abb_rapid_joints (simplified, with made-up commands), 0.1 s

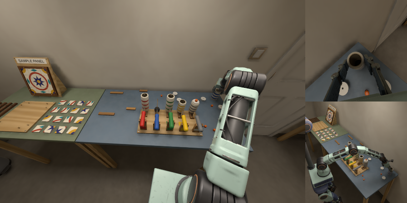R joints 16 60 -7 58 8 28 -2, 794 -269 96, 52 -20 -83, -36 -93 0, 53. Torso joints 397. Base. Camera -1 152 675, 68 14 -72, 21 -98 0
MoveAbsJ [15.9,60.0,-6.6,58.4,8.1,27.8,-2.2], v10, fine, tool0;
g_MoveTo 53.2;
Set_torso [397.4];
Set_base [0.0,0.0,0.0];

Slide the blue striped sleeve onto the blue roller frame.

MoveAbsJ [15.1,58.9,-6.7,59.1,8.0,28.2,-2.0], v50, fine, tool0;
g_MoveTo 48.7;
Set_base [-0.2,-0.2,0.0];
